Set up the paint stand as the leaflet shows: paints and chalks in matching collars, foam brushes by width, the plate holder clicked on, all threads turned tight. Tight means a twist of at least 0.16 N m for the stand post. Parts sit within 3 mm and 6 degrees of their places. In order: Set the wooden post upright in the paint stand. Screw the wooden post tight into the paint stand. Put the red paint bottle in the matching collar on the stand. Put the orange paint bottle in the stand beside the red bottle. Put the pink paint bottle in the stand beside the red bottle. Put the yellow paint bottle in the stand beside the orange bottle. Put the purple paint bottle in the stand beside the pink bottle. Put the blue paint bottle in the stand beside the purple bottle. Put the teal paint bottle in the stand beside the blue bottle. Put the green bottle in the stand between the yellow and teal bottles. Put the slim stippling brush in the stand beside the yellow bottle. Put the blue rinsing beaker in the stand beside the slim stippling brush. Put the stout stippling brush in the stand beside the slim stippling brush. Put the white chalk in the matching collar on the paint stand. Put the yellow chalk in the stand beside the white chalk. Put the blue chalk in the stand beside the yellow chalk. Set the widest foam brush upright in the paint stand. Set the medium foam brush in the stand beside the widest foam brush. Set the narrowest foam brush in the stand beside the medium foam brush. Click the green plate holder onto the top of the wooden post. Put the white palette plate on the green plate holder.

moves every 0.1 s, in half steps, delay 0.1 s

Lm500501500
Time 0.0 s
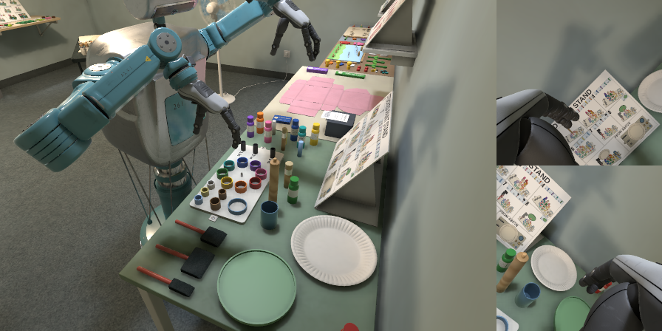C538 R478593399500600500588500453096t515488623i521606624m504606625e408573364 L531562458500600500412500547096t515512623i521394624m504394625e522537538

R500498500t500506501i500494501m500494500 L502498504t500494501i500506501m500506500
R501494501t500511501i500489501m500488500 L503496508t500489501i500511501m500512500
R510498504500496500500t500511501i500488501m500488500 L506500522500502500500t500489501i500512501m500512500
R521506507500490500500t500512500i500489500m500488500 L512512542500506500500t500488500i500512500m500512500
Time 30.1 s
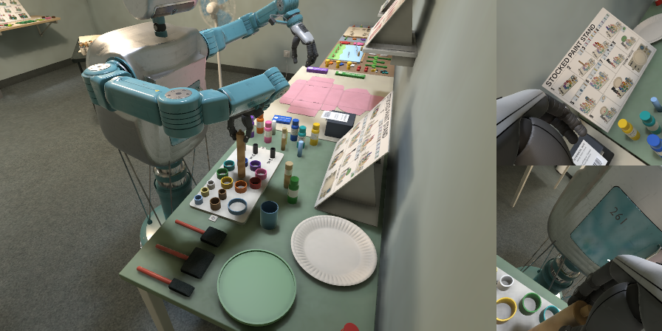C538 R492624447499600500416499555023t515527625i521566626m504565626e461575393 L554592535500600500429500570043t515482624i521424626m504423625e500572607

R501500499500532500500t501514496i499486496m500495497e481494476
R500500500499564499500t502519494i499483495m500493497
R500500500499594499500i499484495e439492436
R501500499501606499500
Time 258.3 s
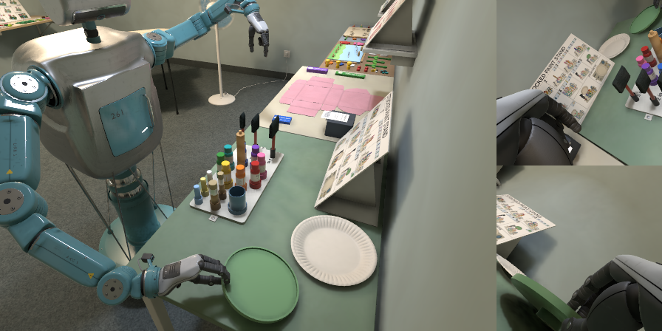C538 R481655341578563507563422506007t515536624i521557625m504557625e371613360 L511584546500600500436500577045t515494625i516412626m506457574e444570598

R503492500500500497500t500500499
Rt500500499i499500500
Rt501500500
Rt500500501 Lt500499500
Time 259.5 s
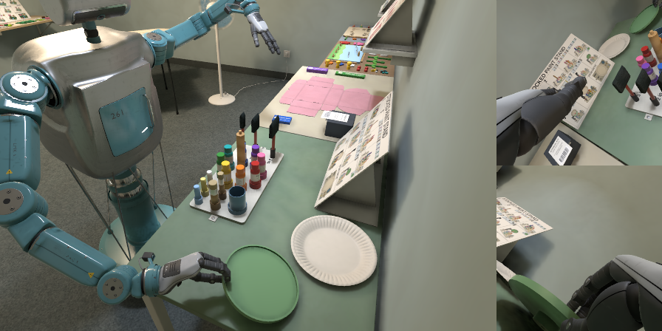C538 R482653341579561507561421506007t515534624i521557626m504556625e372613360 L511584546500600500436500577028t561398574i526360601m504350606e444570598

Lt495513510i491536524m499543519
Lt490528514i491570528m500586501
Lt480540509i495579515m502590465
Lt469545496i499552502m503556450
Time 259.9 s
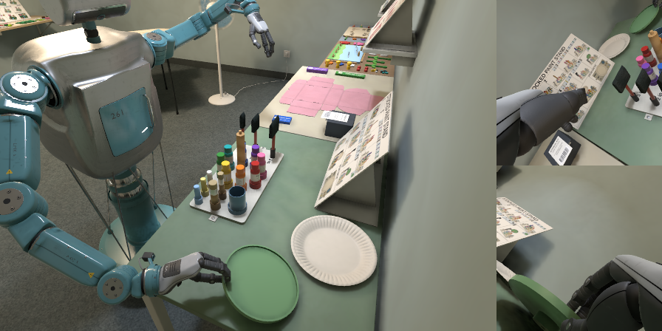C538 R482653341579561507561421506007t515534624i521557626m504556625e372613360 L511584546500600500436500577000t550416587i517410628m503422620e444570598

Lt477531494
Lt485518494i500505499
Li500503499m500501497
Rt500503499i499498499m500499499 Li500503499
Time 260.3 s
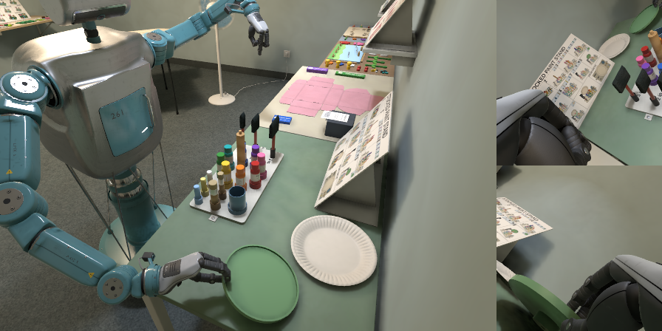C538 R482653341579561507561421506007t515534624i521557626m504556625e372613360 L511584546500600500436500577000t523454581i517447626m506456575e444570598

Rt500510498i499494498m500497499 L498496496t499502499i501505499
R500498500500500497500t501516494i499490496m500494497 L498492487500502500500
R500496500501500496500t502520492i499488495m500493497 L494492469500506500500i500503499
R499494499501500493500 L490494449500510500500
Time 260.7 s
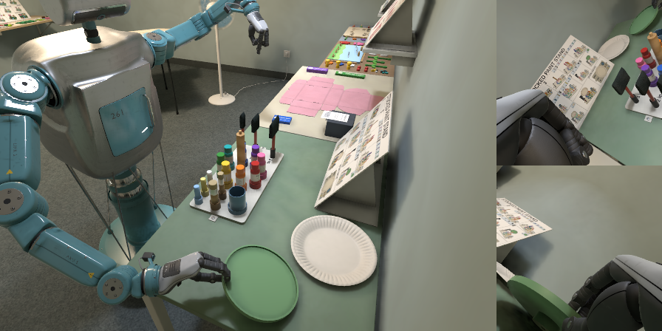C538 R482652341580560508560420505002t515538623i521555625m504555625e372614361 L511583543500600500438500578000t522456580i518453624m506457575e446571597

R499486499501500484500t502517494i500488495m501493497 L486496425500514500500
R497478500501500476500 L484496407500516500500
R494462500504500470500 L482496397500516500500
R492448500505500466500 L481496396500518500500
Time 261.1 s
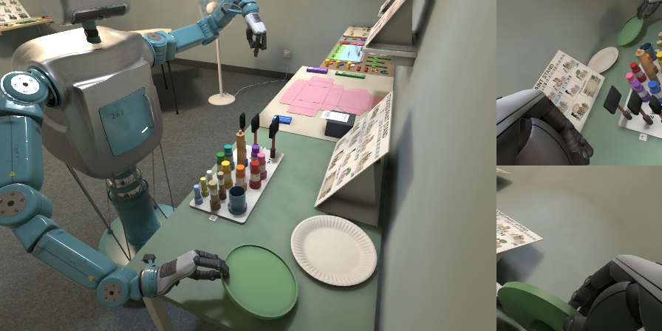C538 R482649341586550508549413505001t515539623i522555625m504555625e372616362 L508582527500600501446500584000t522456580i517454624m506457575e454574592

R489432497503500462500 L479496397500518500500
R486422497503500462500 L481498399500518500500
R483412498503500465500 L482498397499518501500
R482408505504498470500 L482498397499518501500
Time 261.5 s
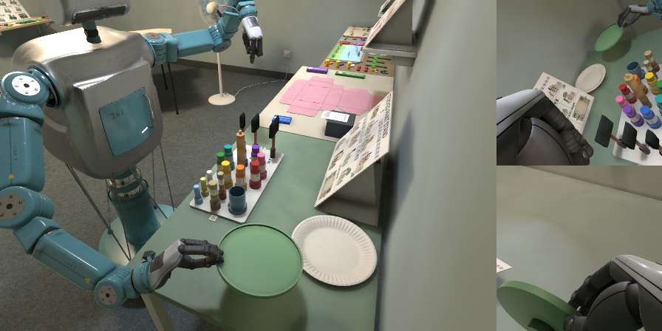C538 R479633341596525509525403502001t515539623i522555625m505555625e370618363 L503581505500600501457499590000t522456580i517454624m506457575e469578578

R486418529501488482500 L481496399499518499500
R497438558501478493500 L481496399499518499500
R505458582500468497500e497480486 L481496399500518500500
R505474596501464499500e507482490 L481498399500518500500
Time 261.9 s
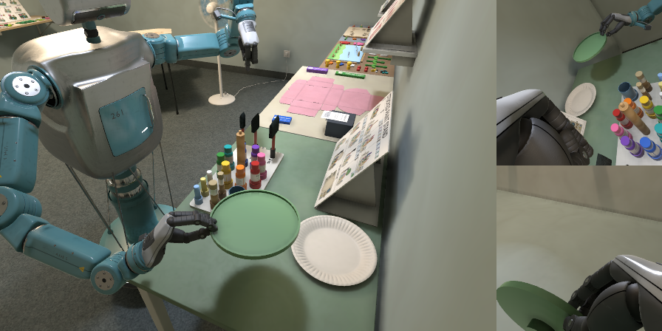C538 R478616352596514523514401504001t515539623i522555625m505555625e365615360 L499580481500600501471499596000t522456580i517454624m506457575e481579556

R506480603501462499500 L482498397497516500500
R506480603500462500500 L481496399497516500500
R508482605499462499500 L481498399499518499500
R508482605500462500500 L482502403499518499500
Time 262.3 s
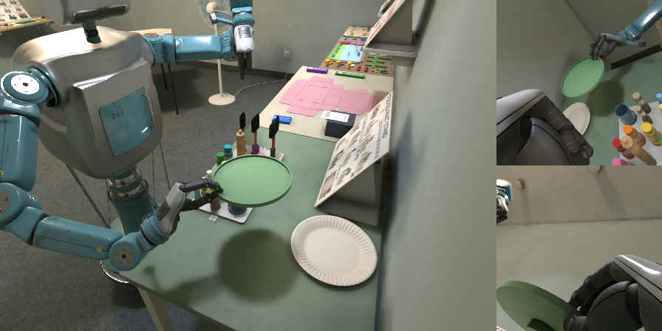C538 R479611375586514548512401507001t515539623i522555625m505555625e369613359 L495580458500600500484500599000t522456580i517454624m506457575e485577536

R508482605500462500500t503516494i498488495 L487512430500512500500
R508480605501462499500 L492520459500508500500
R508480605501462499500 L497516483
R508482605500462500500
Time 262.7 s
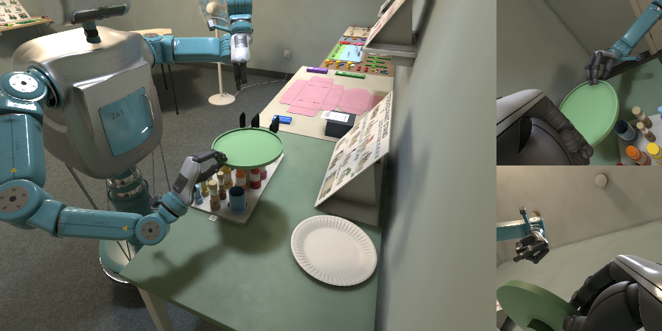C538 R480608396572514568510401509001t515539623i521555625m505555625e376612361 L492582448500600501491499600000t522456580i517454624m506457575e485577528

R509482603500462500500
R509484600500462500500
R508490590500468500500
R506496572500474500500 L500500500
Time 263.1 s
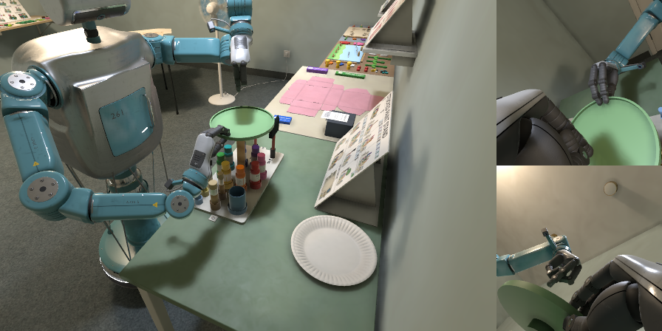C538 R482605421549514586507401512001t515539623i521555625m505555625e391611368 L493583448500600500491500600000t522456580i517454624m506457575e485578528

R504508540500484500500
R503520514500492500500
R500516503
hold
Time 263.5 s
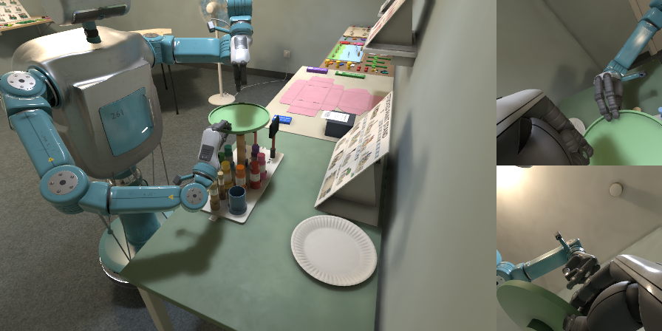C538 R482607426541514590506401513001t515539623i521555625m505555625e396611371 L492583448500600500491500600000t522456580i517454624m506457575e485578528

hold
R500500497t503516494m500493496
hold
R501506499 L500502500
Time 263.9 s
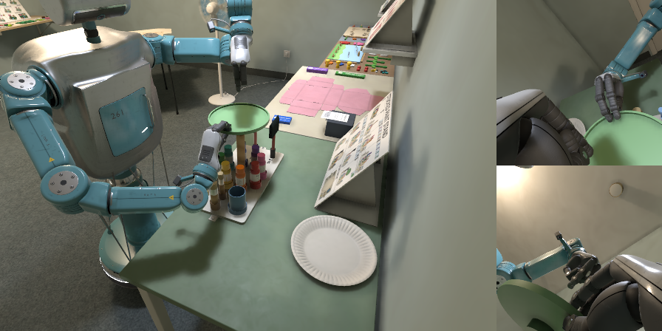C538 R482607426541514590506401513000t516539623i521555625m504554624e396612371 L492583448500600500491500600000t522456580i517454624m506457575e485578528

R503512500 L500508500
R504518501500500503500 L500528500
R503522500 L500548500
R503520500 L500564500
